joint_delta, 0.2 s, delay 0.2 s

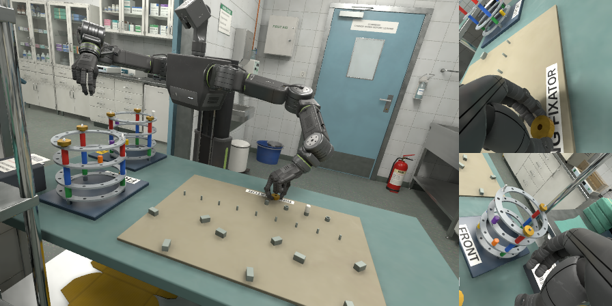R joints 95 19 -79 85 83 -68 17, 558 54 259, 0 0 -100, 62 78 0, 30, tips 13 18 105, 20 61 105, 5 61 105, -8 34 55, -18 33 50. L joints 100 114 -120 75 132 -66 -94, 239 620 22, 0 0 -100, -76 65 0, 20, tips 12 -23 104, 20 -56 106, 5 -55 104, -8 -34 49, -18 -34 44. Torso joints 738. Base. Camera 925 946 400, -74 -58 -33, -65 75 13

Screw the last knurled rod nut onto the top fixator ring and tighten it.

R500501500501500500500501t500500500i500500500m500500500r500500499l500500500 L460520592577460502600485t502493498i499505499m500502500r500500500l500499499 B500500500
